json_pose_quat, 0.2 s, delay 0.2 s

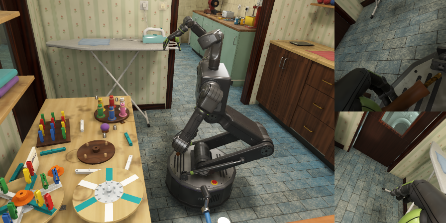R 285 -401 987, 0 0 -100, 100 0 0, 96, tips 15 -12 123, 21 106 124, 4 106 125, -13 107 122, -28 104 102. L 168 -25 325, -8 5 -100, -83 55 10, 16, tips 15 -32 123, 23 -65 125, 7 -63 124, -10 -43 56, -22 -42 51. Base. Camera 231 1383 1437, 3 -87 -49, -100 -6 5
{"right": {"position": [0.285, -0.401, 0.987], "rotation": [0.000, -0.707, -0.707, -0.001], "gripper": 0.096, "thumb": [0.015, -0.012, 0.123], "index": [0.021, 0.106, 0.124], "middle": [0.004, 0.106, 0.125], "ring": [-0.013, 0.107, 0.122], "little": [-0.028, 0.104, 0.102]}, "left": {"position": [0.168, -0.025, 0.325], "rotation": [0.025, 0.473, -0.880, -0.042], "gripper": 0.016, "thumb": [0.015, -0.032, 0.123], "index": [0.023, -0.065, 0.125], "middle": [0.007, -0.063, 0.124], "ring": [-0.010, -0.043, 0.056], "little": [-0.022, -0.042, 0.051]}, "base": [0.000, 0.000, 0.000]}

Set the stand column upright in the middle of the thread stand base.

{"left": {"position": [0.199, -0.025, 0.394], "rotation": [0.007, 0.498, -0.867, -0.011], "gripper": 0.002, "thumb": [0.018, -0.054, 0.115], "index": [0.022, -0.053, 0.121], "middle": [0.006, -0.054, 0.120]}}
